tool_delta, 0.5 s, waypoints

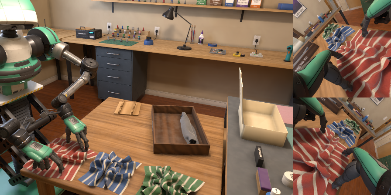R -379 669 724, 6 100 1, 99 -6 -15, 96, tips 15 -12 123, 24 106 124, 6 106 126, -10 40 67, -21 39 60. L -307 669 883, 3 100 -5, -84 6 55, 96, tips 15 12 123, 24 -105 124, 6 -106 126, -10 -40 66, -21 -39 59. Base. Camera 1425, 2 42 91, 100 -4 0

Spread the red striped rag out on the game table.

R500496501500500500500t500501500i500500500m500500500r500500500l500500500 L500503501500500500500t500500500i500499500m500500500r500500500l500500499 B500500500
